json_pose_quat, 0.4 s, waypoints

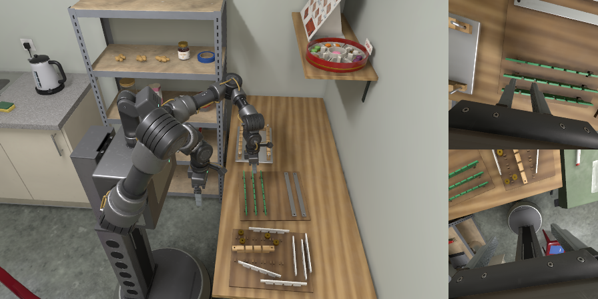R 289 -40 331, 0 0 -100, 0 -100 0, 110. L 479 340 100, 11 1 -99, 9 -100 0, 31. Base. Camera 482 -855 1268, -10 75 -66, 99 12 -1
{"right": {"position": [0.289, -0.040, 0.331], "rotation": [0.001, 1.000, 0.000, 0.000], "gripper": 0.110}, "left": {"position": [0.479, 0.340, 0.100], "rotation": [0.005, -0.998, -0.043, -0.054], "gripper": 0.031}, "base": [0.000, 0.000, 0.000]}

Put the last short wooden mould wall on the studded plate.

{"right": {"position": [0.289, -0.040, 0.332], "rotation": [0.000, 1.000, 0.000, -0.001]}, "left": {"position": [0.486, 0.192, 0.100], "rotation": [-0.001, -0.998, -0.050, -0.025]}}
